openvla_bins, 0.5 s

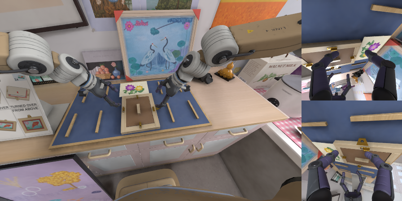R 35 -14 503, -45 42 79, -3 88 -48, 68, tips 0 -43 146, 0 42 146. L -170 -18 506, 37 32 87, -32 -84 44, 67, tips 0 42 146, 0 -41 146. Base. Head -10 47. Camera 444, 0 -68 -73

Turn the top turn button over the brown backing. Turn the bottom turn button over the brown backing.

127 138 140 128 128 128 137 128 128 128 128 128 128 129 139 140 128 129 129 137 128 128 128 128 128 128 128 128 128 128 128
